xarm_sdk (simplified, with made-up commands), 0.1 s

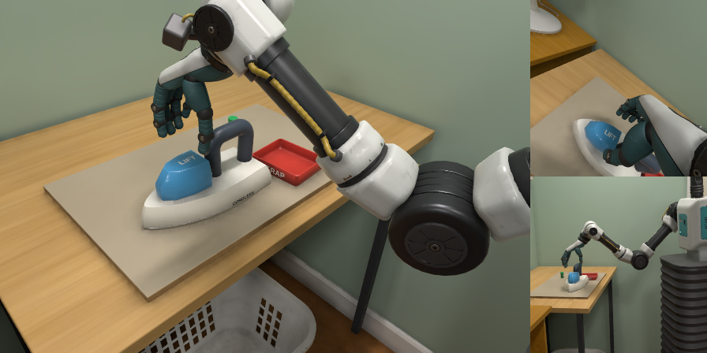R 599 -273 143, 2 9 -100, 96 -29 -1, 66, tips 15 8 125, 21 89 126, 4 89 126, -12 89 122, -27 91 109. Base. Camera 313 171 431, 28 -78 -56, -93 -36 4
arm.set_servo_cartesian([599.3, -273.4, 142.8, -179.3, -5.5, 72.9])
arm.set_gripper_position(583)
arm.move_thumb(15.4, 8.0, 124.7)
arm.move_index(21.0, 88.6, 125.9)
arm.move_middle(4.0, 89.1, 125.8)
arm.move_ring(-12.4, 89.4, 121.7)
arm.move_little(-27.3, 91.1, 108.5)
base.move(0.0, 0.0, 0.0)

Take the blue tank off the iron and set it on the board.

arm.set_servo_cartesian([607.2, -273.2, 128.8, -179.7, -5.6, 71.2])
arm.set_gripper_position(609)
arm.move_thumb(15.5, 5.1, 124.5)
arm.move_index(20.9, 89.9, 125.9)
arm.move_middle(4.1, 88.8, 126.1)
arm.move_ring(-12.5, 89.8, 121.7)
arm.move_little(-27.1, 91.0, 108.5)
